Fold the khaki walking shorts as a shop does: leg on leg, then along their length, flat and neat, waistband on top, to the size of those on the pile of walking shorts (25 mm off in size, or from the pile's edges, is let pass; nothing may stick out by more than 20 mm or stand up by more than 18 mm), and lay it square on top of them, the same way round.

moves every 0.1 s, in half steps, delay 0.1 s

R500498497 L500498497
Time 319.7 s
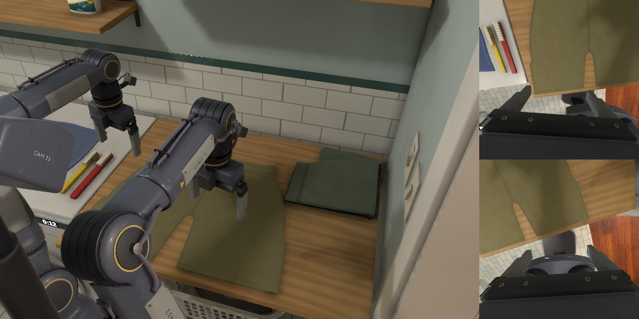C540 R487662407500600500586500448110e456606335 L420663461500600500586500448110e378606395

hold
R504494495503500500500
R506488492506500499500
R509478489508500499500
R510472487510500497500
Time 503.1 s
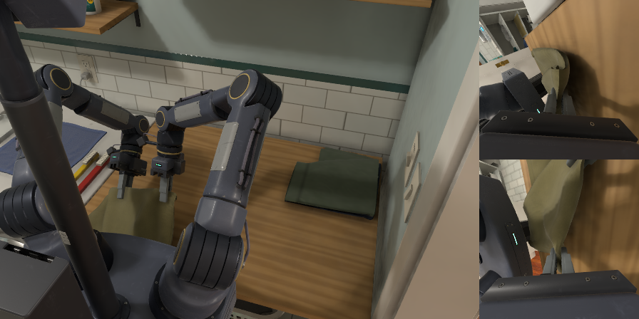C540 R446703453486590459528543586008e507610436 L409719469490558419557570543009e377626478

L490476497524490511500
R500496497 L491474495524490511500
R500496497 L492476497525490510500
R500494497 L491474495525490510500
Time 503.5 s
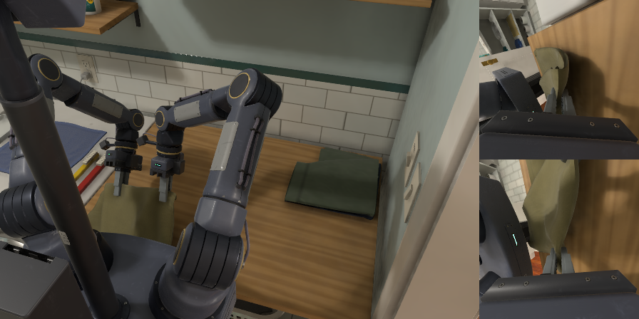C540 R446703453486591460529542586008e507609435 L407714468490569429549566557009e374616473

R498492496503502500500 L491470495527490511500
R498492496 L491470495527490511500
R498490496503502500500 L490468497528490510500
R500488497504500498500 L488466496527492508500
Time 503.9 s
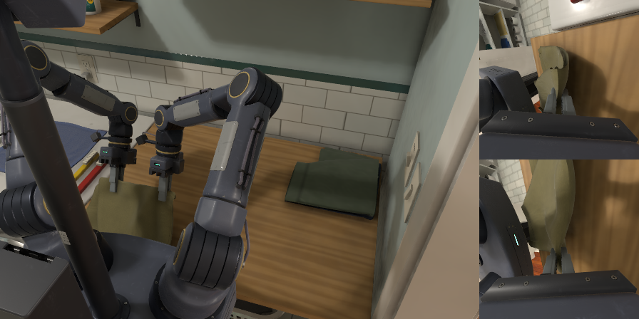C540 R445702452486591461530541586008e507608435 L406709468489581442540557572009e373604465

R498488496504500498500e502496494 L489464494527492508500
R497486495504502498500 L491460493528494507500
R498482493504502498500 L492456491526496503500
R498476493507502498500 L492454491524498499500
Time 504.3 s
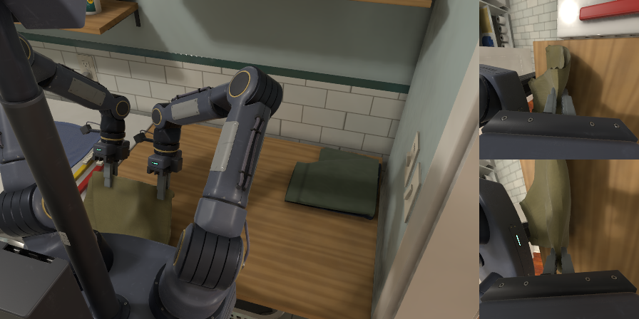C540 R445700452487592464531539587008e507606433 L403702467487590458532544584009e371593453

R497472490510502497500 L493452489522500497500
R496464489512502494500 L495452491519502495500
R496456486515502494500 L496452489518502494500
R493452487515502494500 L496454489515502494500
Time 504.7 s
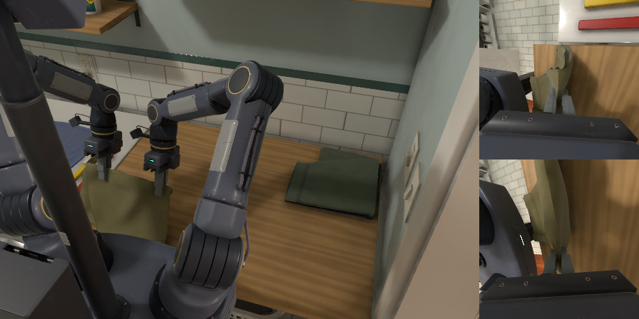C540 R444694451489595470533532589008e506601429 L402693466489596473533529590009e368584439

R494452485515502494500 L496456489514502496500
R493452487512502494500 L496458492512504494500
R494452488512502494500 L497458495512504494500
R493450489512504494500 L494454498512504494500
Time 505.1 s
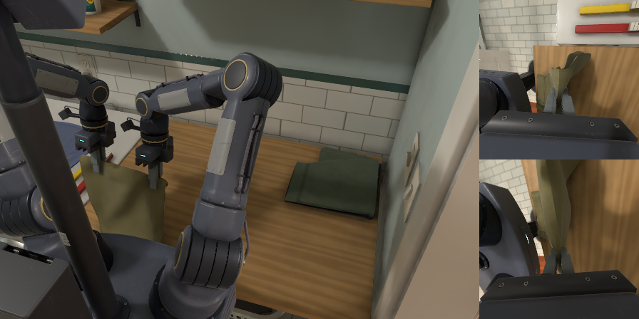C540 R443686448492597479535523591008e505592420 L401685464492598482535520592009e365579426

R490450490511504496500 L493452499512504494500
R486450492510506497500 L492450501512506494500
R484452495508508496500 L491452505512506494500
R482454496508508496500 L488454508511508496500
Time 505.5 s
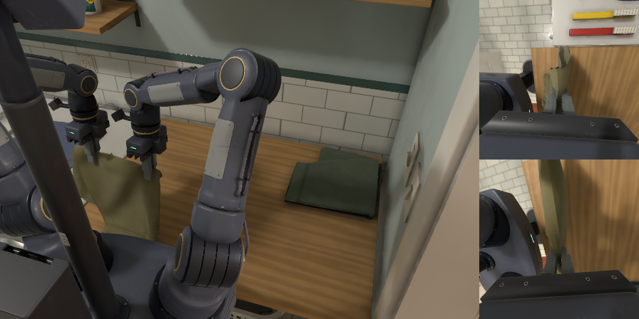C540 R440675447495599488539513591008e503587413 L399675464496600492539509592009e362577414

R481458498508508496500 L487458510508508496500
R483466499505508497500 L488464508507508498500
R487472500504506498500 L489472507505506497500
R491480498503504500500 L493478505504504498500
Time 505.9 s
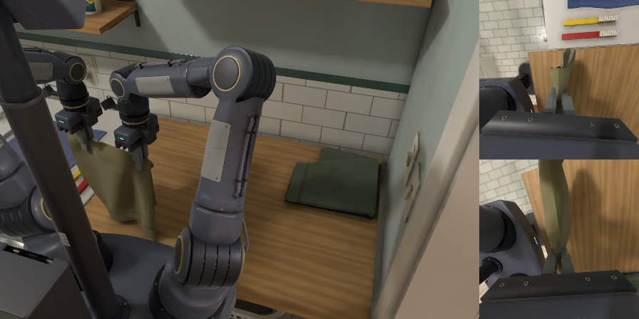C540 R436666447497600493544508589008e500584410 L397666466499600498544502590009e361576405

R494486498 L496486502
R497492498500502500500 L500492500502502501500
hold
hold
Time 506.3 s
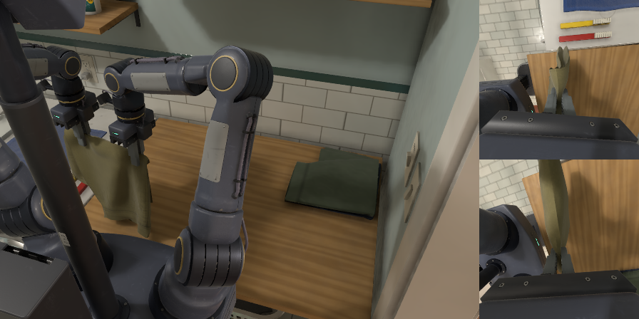C540 R435663447497600494546507588008e500583409 L395663467500600500546500589009e360576403

R502498497
L500496497
hold
hold
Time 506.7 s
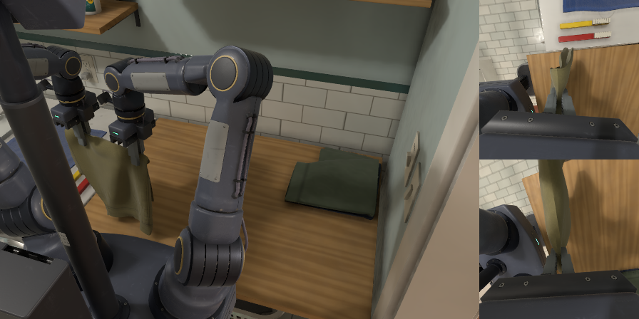C540 R435663447497600494547507588008e500583409 L395663467500600500547500589009e360576403

R502498497
hold
hold
hold
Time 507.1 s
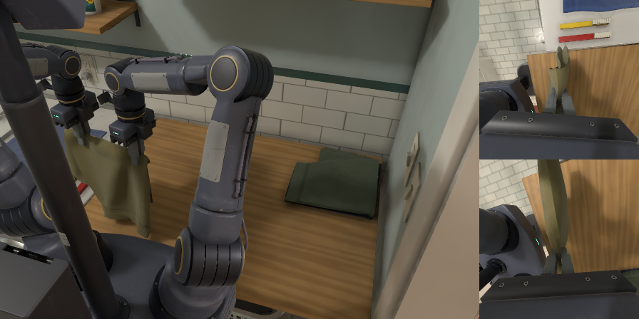C540 R435663447497600494547507588008e500583409 L395663467500600500546500589009e360576403

hold
hold
hold
hold
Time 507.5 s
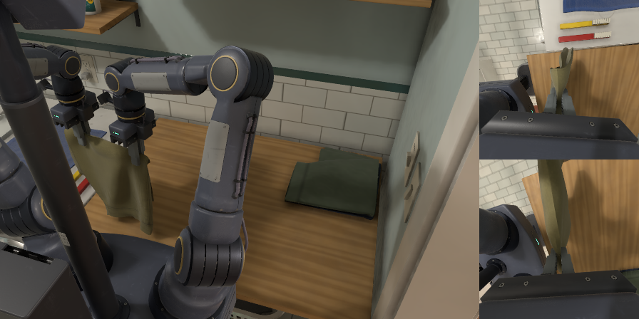C540 R435663447497600494547507588008e500583409 L395663468500600500546500589009e360576403

hold
hold
hold
hold
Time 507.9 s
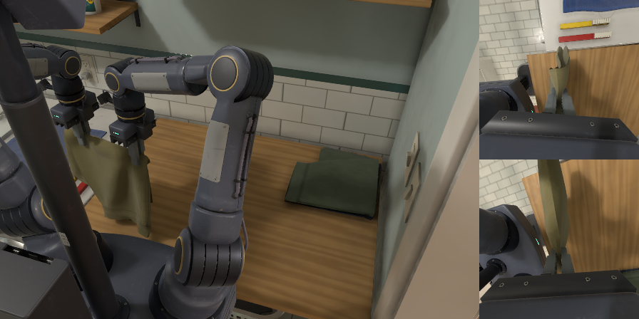C540 R435663447497600494547507588008e500583409 L395663467500600500546500589009e360576403

hold
hold
hold
hold
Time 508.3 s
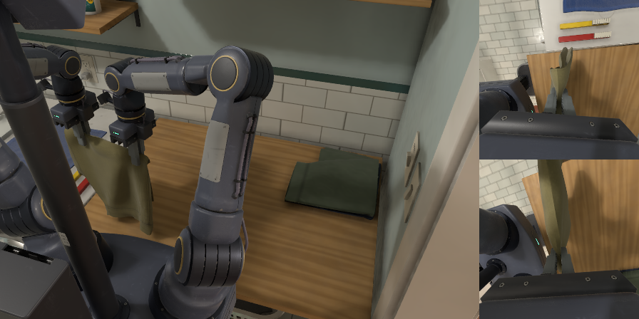C540 R435663447497600494547507588008e500583409 L395663468500600500546500589009e360576403

hold
hold
hold
hold
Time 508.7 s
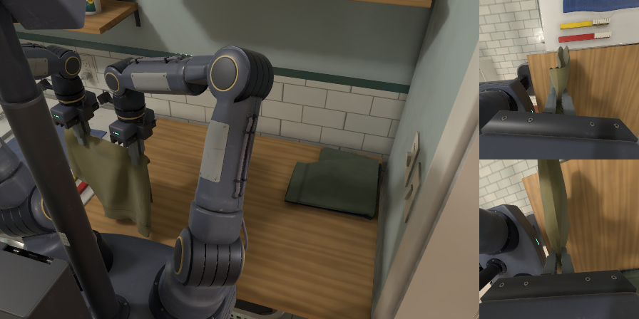C540 R435663447497600494547507588008e500583409 L395663467500600500546500589009e360576403

hold
hold
hold
hold
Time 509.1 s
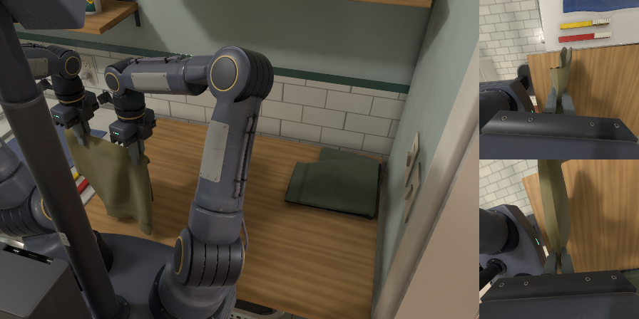C540 R435663447497600494547507588008e500583409 L395663468500600500546500589009e360576403

hold
hold
hold
hold
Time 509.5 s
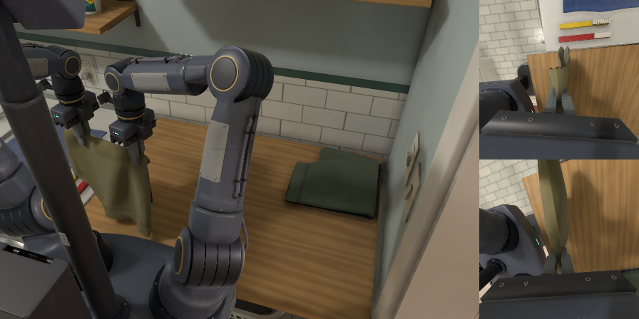C540 R435663447497600494547507588008e500583409 L395663467500600500546500589009e360576403

hold
hold
hold
hold
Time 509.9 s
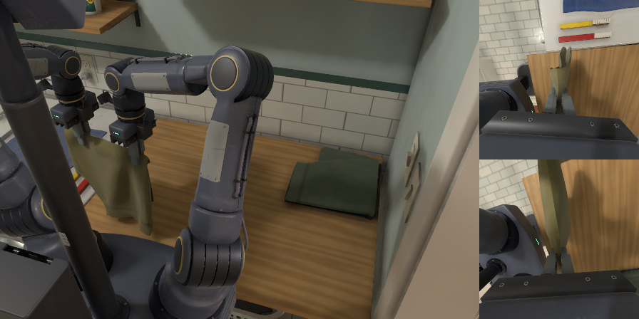C540 R435663447497600494547507588008e500583409 L395663468500600500546500589009e360576403

hold
hold
hold
hold
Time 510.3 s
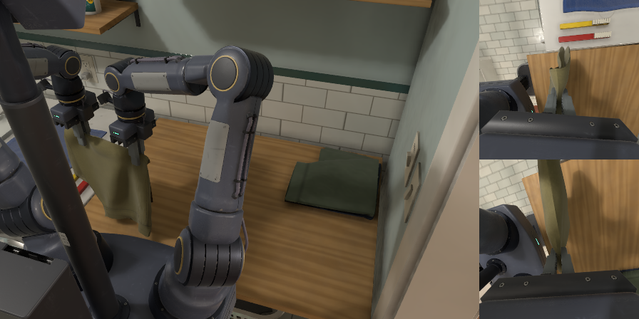C540 R435663447497600494547507588008e500583409 L395663467500600500546500589009e360576403

hold
hold
hold
hold
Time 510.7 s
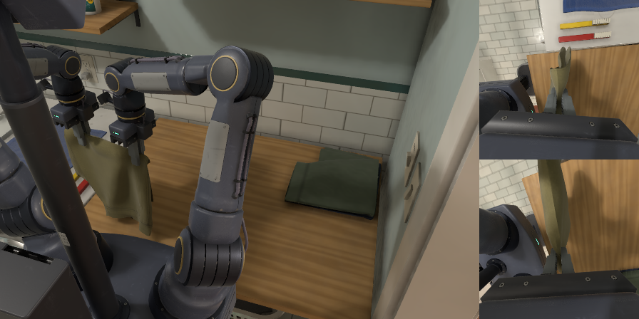C540 R435663447497600494547507588008e500583409 L395663468500600500546500589009e360576403

hold
hold
hold
hold
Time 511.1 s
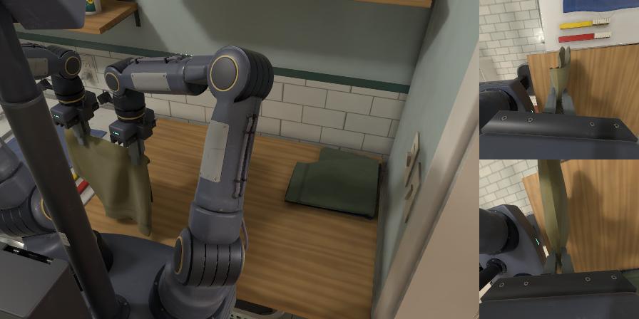C540 R435663447497600494547507588008e500583409 L395663467500600500546500589009e360576403

hold
hold
R494498501500504500500 L497498508501504498500
R487498507500508500500 L492498517502508497500
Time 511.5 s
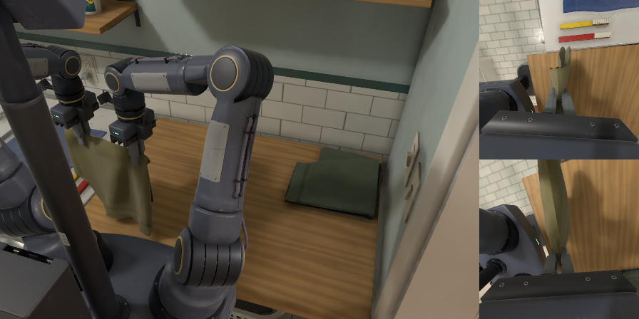C540 R435663447497600494547507588008e500583409 L395663468500600500547500588009e360576403

R476498514500512500500 L485498532505512497500
R468496521499516502500 L482496539505516497500
R465496521499518502500 L479496545505518497500
R464496523499520502500 L481496546505518497500
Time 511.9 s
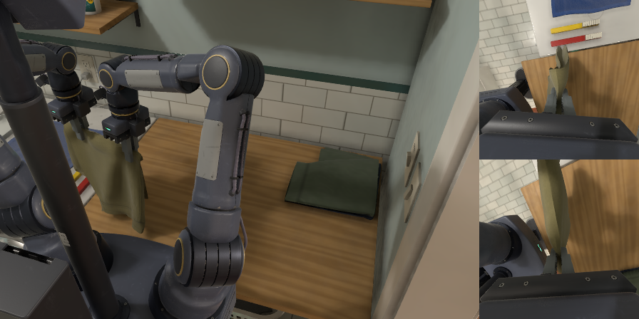C540 R429663450496600493555508583008e496584412 L392663475502600503555496584009e361576406

R463498521499520502500 L482496545508518496500
R463498521499520502500 L482496545508520496500
R463496521499518502500 L482496545507520495500
R463496524498520503500 L484496546505520497500
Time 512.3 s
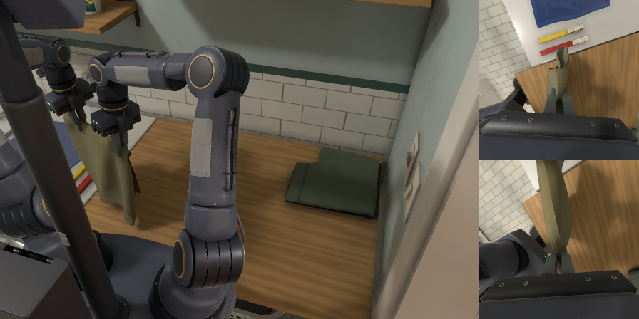C540 R422663455494600493566509575008e489587417 L388663485506600507565491575009e361577410

R462498526498520503500 L484494546507520495500
R462498526499522502500 L484496546507520495500
R460496524500520503500 L484496546505520494500
R460496524500520503500 L485496544505520494500
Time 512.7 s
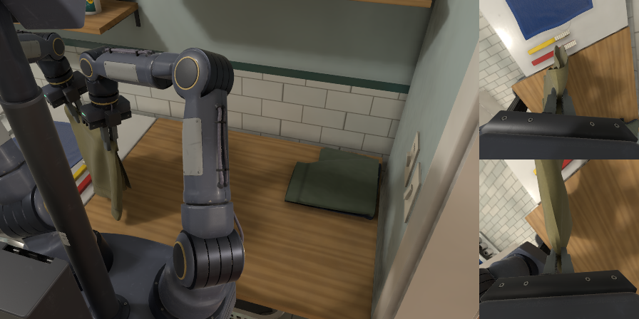C540 R413663461492599492576511565008e482590421 L384663495511599509575486565009e361578416

R461496523500520503500 L486496543505520494500
R465498521499520502500 L487496538507520495500
R471496518499516502500 L491496531505516497500
R476496514499514502500 L493496525502512497500
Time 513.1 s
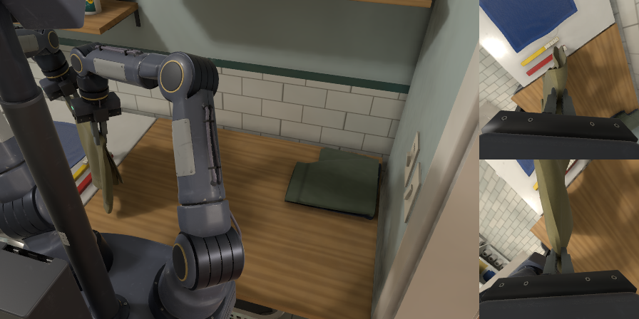C540 R405662467490599493584512554008e475593424 L381662504516598510583481553009e361580423

R483496509500510503500 L496496518502510497500
R491498505500506503500 L497496510
R496498502
R498498499500502500500
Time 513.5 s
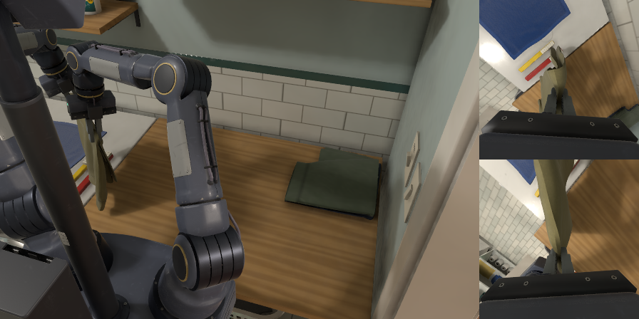C540 R402662469488599493586514549008e471595425 L380662507518598510585479548009e361581427

L501496498500502500500
hold
R502498497
L502498497
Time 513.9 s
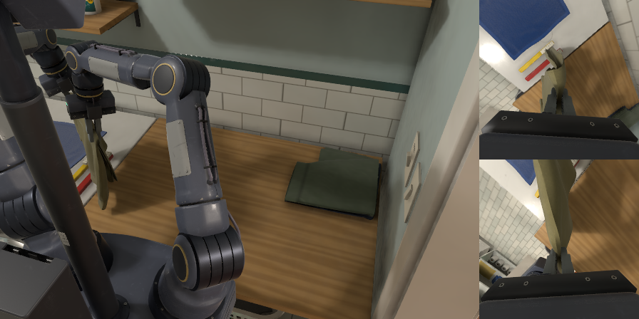C540 R401662469488599493587514548008e471595426 L380662508518598510586479547009e361581427

hold
hold
L504498495
hold
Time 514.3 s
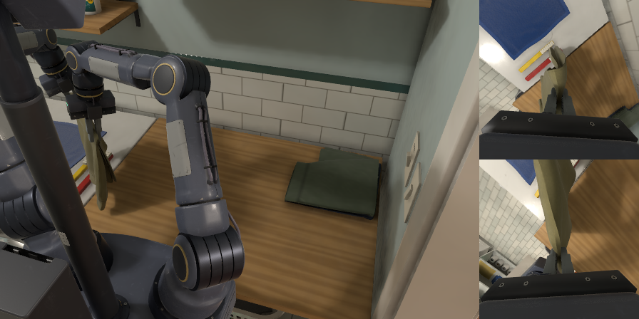C540 R402662469488599493587514548008e471595426 L380662508518598510586479547009e361581427

hold
hold
hold
hold
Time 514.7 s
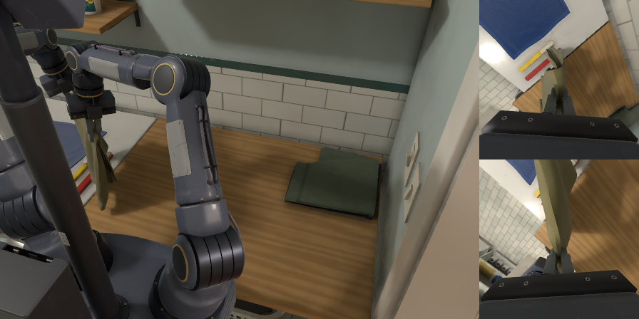C540 R402662469488599493587514548008e471595426 L380662508518598510586479547009e361581427

hold
B502499494
B506497483
B511494470
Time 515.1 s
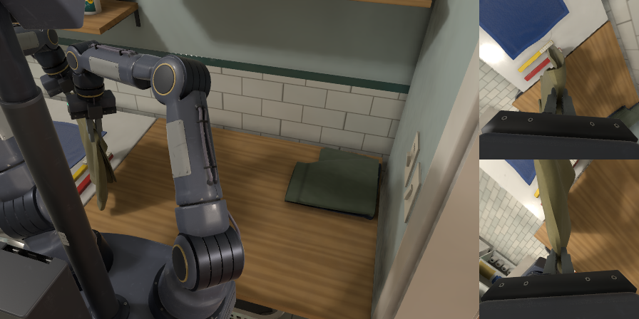C540 R403662469488599494587513547008e471595426 L382662508519598510586479546009e361581428

B515491459
L504496498 B519488448
B522487438
B524485430
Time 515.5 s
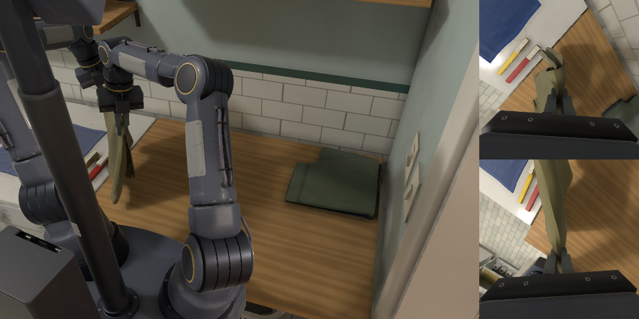C540 R422662478487599495592514536007e482595425 L406662519520598507591479535009e373581439

B526484424
B528482420
B528482417
B528481417
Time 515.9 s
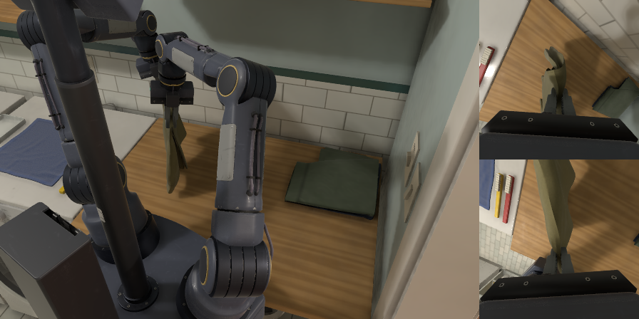C540 R455662485487599498598514515007e503595421 L449662529521598503597479515009e399581458

B527482421
B527483424
B524485431
B521487440
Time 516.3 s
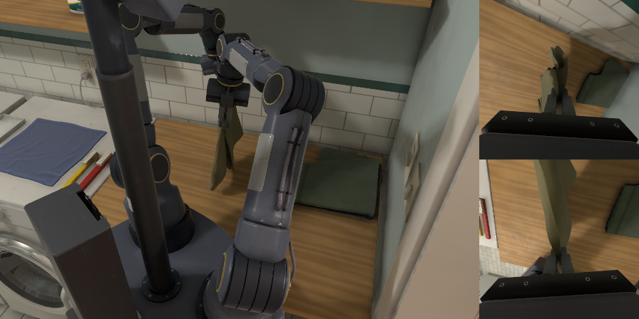C540 R492662485486599501599514493007e523595411 L495662529521598498598479492009e431581471

B518489449
B514492459
B510495471
B506497483
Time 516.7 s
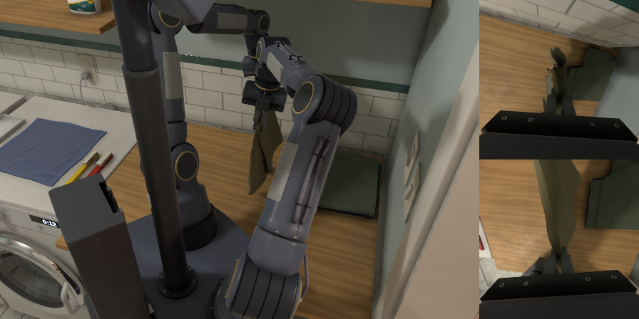C540 R513662481486599503597514479007e535595403 L523662524520598495596479479009e453581476

hold
hold
hold
hold
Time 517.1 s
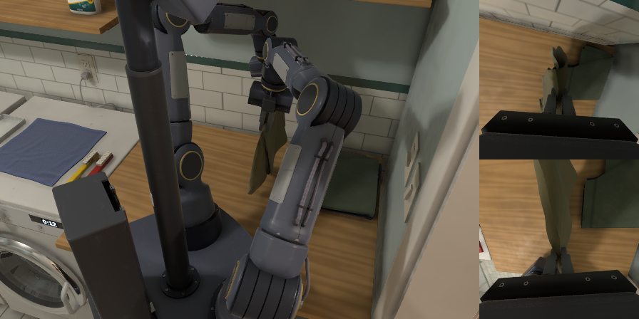C540 R516662480487599503596514477007e538595401 L526662523520598495595479477009e457581476

hold
hold
hold
hold
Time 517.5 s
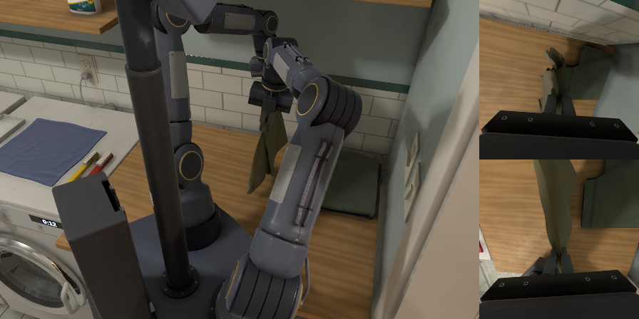C540 R516662480487599503596514477007e538595401 L526662523520598495595479477009e457581476

hold
hold
hold
hold
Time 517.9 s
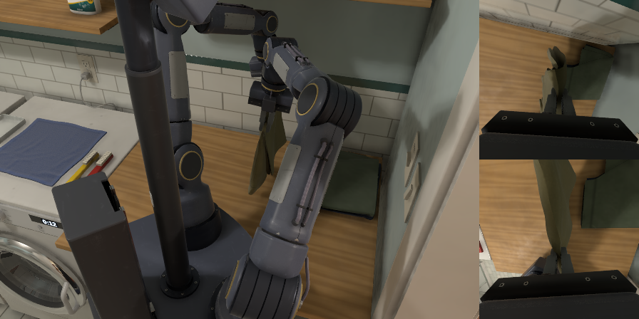C540 R516662480487599503596514477007e538595401 L526662523520598495595479477009e457581476

hold
hold
hold
hold
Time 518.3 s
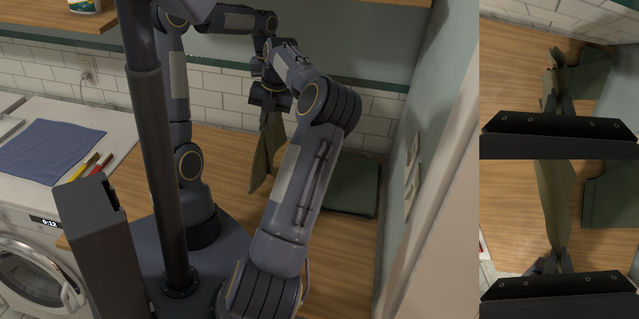C540 R516662480487599503596514477007e538595401 L526662523520598495595479477009e457581476

hold
hold
hold
hold
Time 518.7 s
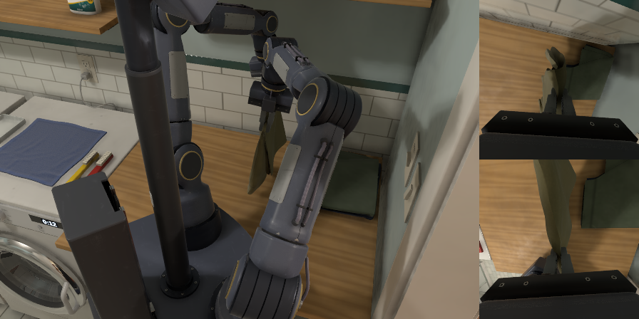C540 R516662480487599503596514477007e538595401 L526662523520598495595479477009e457581476

hold
hold
hold
hold
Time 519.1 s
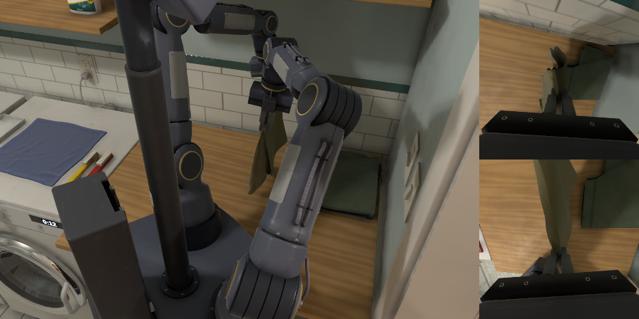C540 R516662480487599503596514477007e538595401 L526662523520598495595479477009e457581476

hold
hold
hold
hold
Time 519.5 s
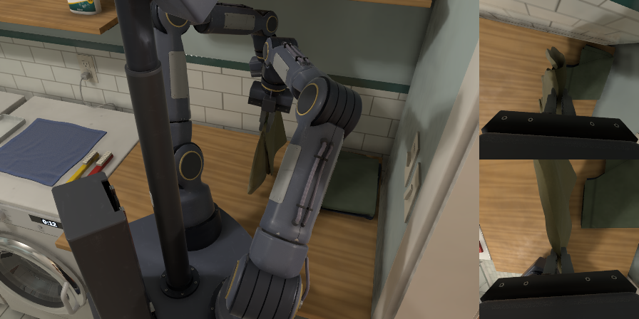C540 R516662480487599503596514477007e538595401 L526662523520598495595479477009e457581476

hold
hold
hold
hold
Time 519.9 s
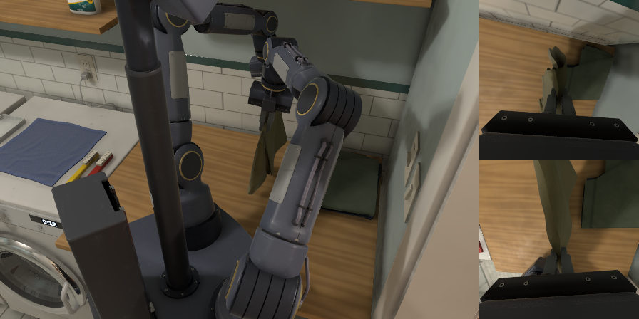C540 R516662480487599503596514477007e538595401 L526662523520598495595479477009e457581476

hold
hold
hold
hold
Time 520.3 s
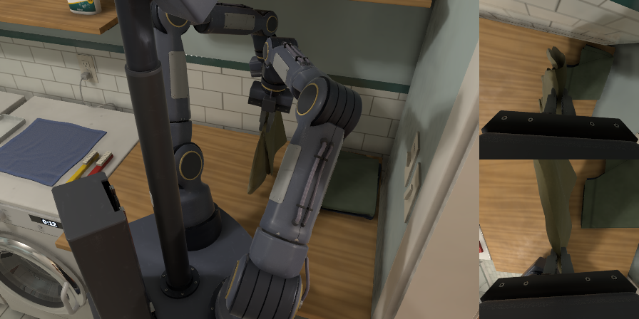C540 R516662480487599503596514477007e538595401 L526662523520598495595479477009e457581476

hold
hold
hold
Re480492499
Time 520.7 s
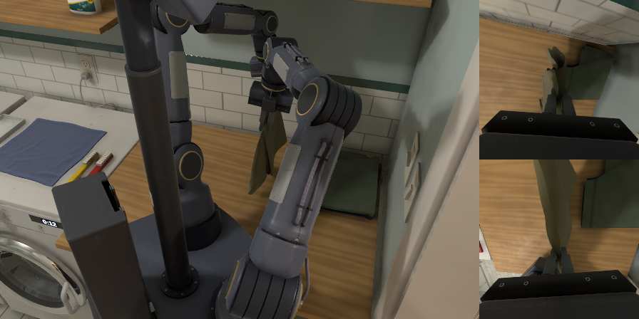C540 R516662480487599503596514477007e538595401 L526662523520598495595479477009e457581476

Re466484498
Re460484499
Re464486500
Re466488501
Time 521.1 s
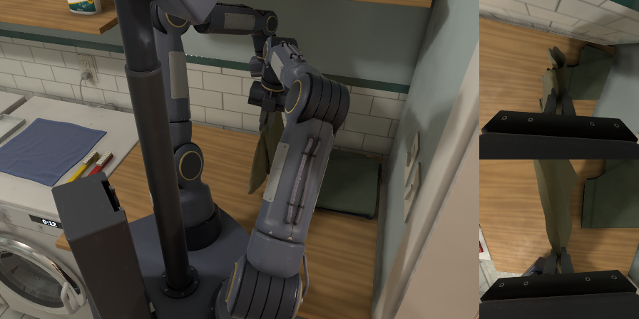C540 R516662480487599503596514477007e532593401 L526662523520598495595479477009e457581476

hold
hold
hold
hold
R502500504500502500500 L503498502
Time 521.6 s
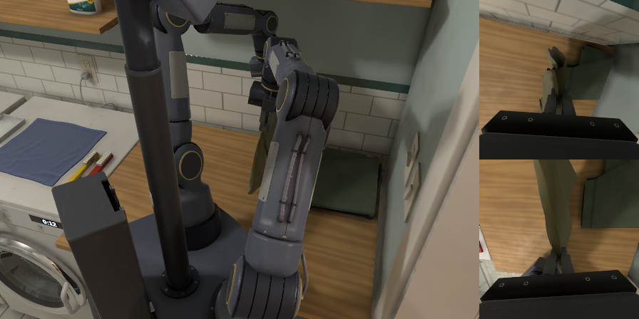C540 R516662480487599503596514477007e528591400 L526662523520598495595479477009e457581476

R505502509500504500500 L508500509500502500500
R510506516 L516504518502504501500
R515506520501506498500 L519508521500506503500
R519510518500506497500 L523508519502506501500
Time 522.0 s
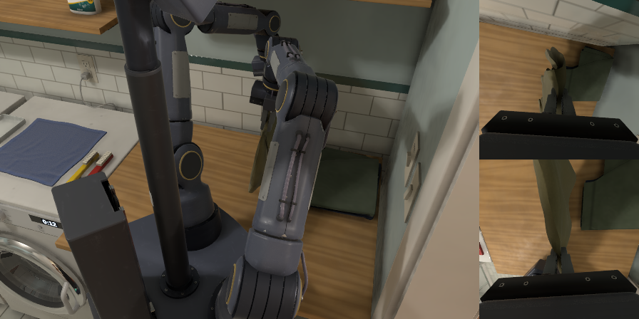C540 R517663483487599503596514476007e528592403 L529663526520598495595480476009e459582479

R521512512500506497500 L526510513502504501500
R523514506500504497500 L530514504502504501500
R525516497 L531516496
R526518493500502497500 L532516492502502501500
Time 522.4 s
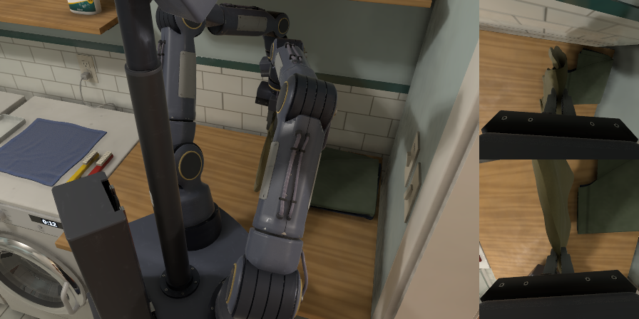C540 R522666486489599503595512472007e529595406 L534666528518598495594481473009e465585483

R527516491500502497500 L530514491502502501500
R529516490498502496500 L530514491502502501500
R530516491 L530516491
R529514490500502497500 L530514488
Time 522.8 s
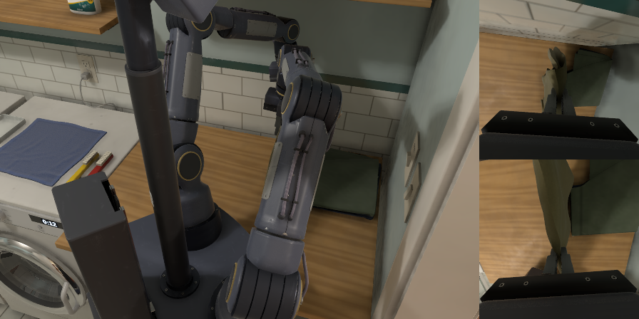C540 R528670485491600503595510471007e531596406 L541670527517598495594482471009e470587486

R530514488500502497500 L530514488
R530514485500500497500 L530512488
R531514486498500496500 L531514486
R531514486 L531512486
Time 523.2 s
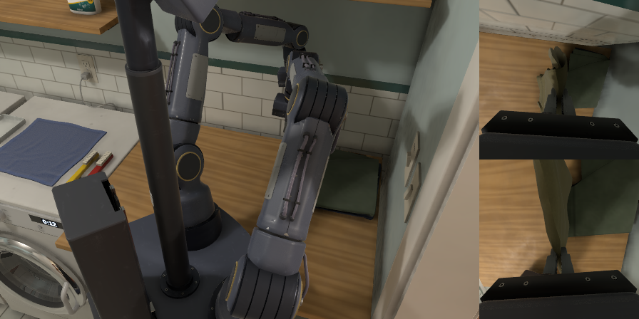C540 R533673483492600502595508471007e533597405 L546673526517598495594482471009e475589487

R531514486500500497500 L531512486
R531514486500500497500 L530512488
R531512486498500496500 L530514488
R531514486498502496500 L530512488
